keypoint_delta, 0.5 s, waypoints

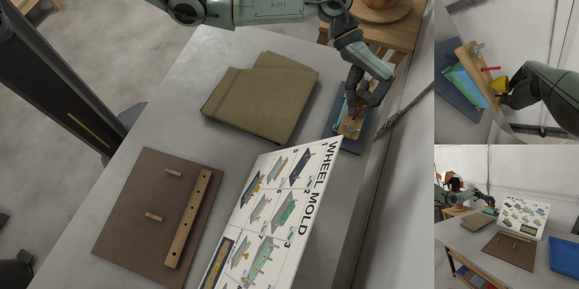R 296 610 346, -19 73 -66, 89 -15 -43, 0, tips 20 46 149, 22 67 150, 8 53 78, -13 50 69. Base. Camera 714, -9 91 40, 99 10 0

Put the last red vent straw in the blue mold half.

R500501500t501500500i500499500m500500500r500500501 B500500500
